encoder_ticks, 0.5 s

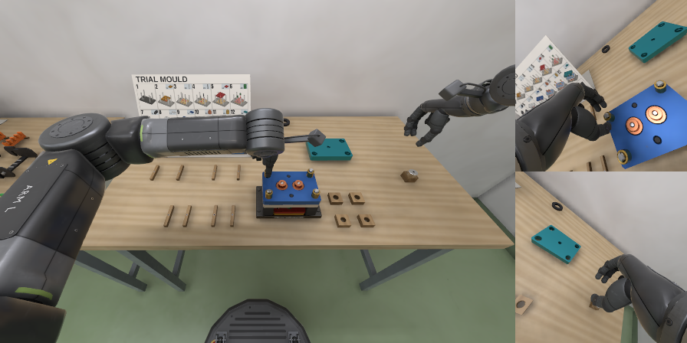R joints 74 72 -52 93 73 -76 19, 517 -445 203, -1 0 -100, 100 -1 -1, 30, tips 15 24 125, 24 69 126, 6 70 125, -10 40 66, -21 39 60. L joints 90 15 -87 105 52 -92 89, 468 -33 134, 0 -2 -100, -100 0 0, 30, tips 15 -24 125, 24 -69 126, 6 -69 125, -10 -41 66, -21 -39 59. Torso joints 300. Base. Head 0 46. Camera 90 -3 530, 67 0 -74, 0 -100 0
2890,2862,1452,3107,2882,1185,2260,30,15,24,125,24,69,126,6,70,125,-10,40,66,-21,39,60,3077,2221,1062,3247,2640,1002,3061,30,15,-24,125,24,-69,126,6,-69,125,-10,-41,66,-21,-39,59,300,0,0,2048,2047,2568

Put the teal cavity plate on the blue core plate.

2896,2861,1454,3106,2883,1179,2259,30,15,23,125,24,69,126,6,69,125,-10,40,66,-21,39,60,3125,2218,1086,3242,2692,983,3047,30,15,-24,125,24,-69,126,6,-69,125,-10,-41,66,-21,-39,59,297,0,0,2048,2048,2568
